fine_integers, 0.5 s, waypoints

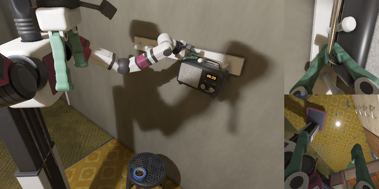R 273 -286 1441, 0 0 -100, 0 -100 0, 100. L 728 322 1261, 86 22 -46, -20 -68 -71, 2. Camera 401 -630 1585, 3 86 -51, 100 -4 -1
27310,-28621,144069,-31407,-15,29,10000,72836,32213,126122,-21510,7504,-11589,164

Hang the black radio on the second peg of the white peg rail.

27069,-28684,144126,-31408,-22,-5,10000,71641,33570,125967,-20400,6885,-11953,0
